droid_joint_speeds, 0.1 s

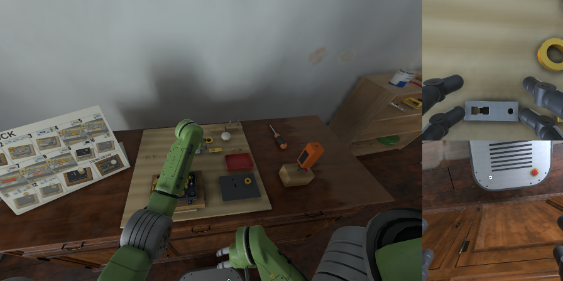R joints -37 -66 45 124 133 130 85, 181 -121 885, 0 0 -100, 9 100 0, 126, tips 18 -74 147, 18 74 147, -18 74 147, -18 -74 147. L joints -23 -1 71 40 19 -98 142, 636 15 998, 50 0 -87, 0 -100 0, 59, tips 18 37 147, 18 -37 146, -18 -37 146, -18 37 147. Torso joints 753. Base. Camera 111 -11 1600, 68 -8 -73, -12 -99 0

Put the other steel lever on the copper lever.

[0.00, 0.00, 0.00, 0.00, 0.00, 0.00, 0.00, 0.00, 0.000, 0.000, 0.000, 0.000, 0.000, 0.000, 0.000, 0.000, 0.000, 0.000, 0.000, 0.000, 0.00, 0.00, 0.00, 0.00, 0.00, 0.00, 0.00, 0.54, 0.000, 0.000, 0.000, 0.000, 0.000, 0.000, 0.000, 0.000, 0.000, 0.000, 0.000, 0.000, 0.000, 0.000, 0.000, 0.00]
